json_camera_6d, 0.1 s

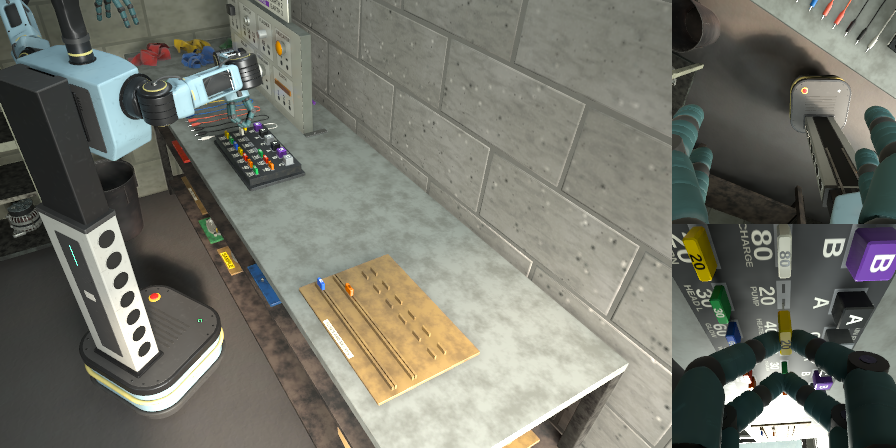R -317 -348 1822, 25 93 28, 87 -34 36, 1, tips 18 -8 130, 19 10 130, -19 4 129, -19 -5 130. L -726 -682 1742, -1 78 62, 86 32 -39, 112, tips 19 66 131, 19 -66 131, -19 -66 131, -19 66 131. Base. Camera 1828, 1 -78 -63
{"right": {"position": [-0.317, -0.348, 1.822], "rotation": [-0.426, -0.149, 0.893, 0.869, -0.342, 0.357], "gripper": 0.001, "thumb": [0.018, -0.008, 0.130], "index": [0.019, 0.010, 0.130], "middle": [-0.019, 0.004, 0.129], "ring": [-0.019, -0.005, 0.130]}, "left": {"position": [-0.726, -0.682, 1.742], "rotation": [0.504, -0.535, 0.678, 0.864, 0.322, -0.387], "gripper": 0.112, "thumb": [0.019, 0.066, 0.131], "index": [0.019, -0.066, 0.131], "middle": [-0.019, -0.066, 0.131], "ring": [-0.019, 0.066, 0.131]}, "base": [0.000, 0.000, 0.000]}

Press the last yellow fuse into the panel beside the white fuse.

{"right": {"position": [-0.315, -0.348, 1.822], "rotation": [-0.426, -0.149, 0.893, 0.869, -0.342, 0.357], "gripper": 0.000, "thumb": [0.018, 0.021, 0.112], "index": [0.020, -0.032, 0.093], "middle": [-0.019, -0.035, 0.093], "ring": [-0.019, 0.035, 0.094]}, "left": {"position": [-0.726, -0.682, 1.742], "rotation": [0.504, -0.536, 0.677, 0.864, 0.323, -0.386], "gripper": 0.112, "thumb": [0.019, 0.066, 0.131], "index": [0.019, -0.066, 0.131], "middle": [-0.019, -0.066, 0.131], "ring": [-0.019, 0.066, 0.131]}, "base": [0.000, 0.000, 0.000]}
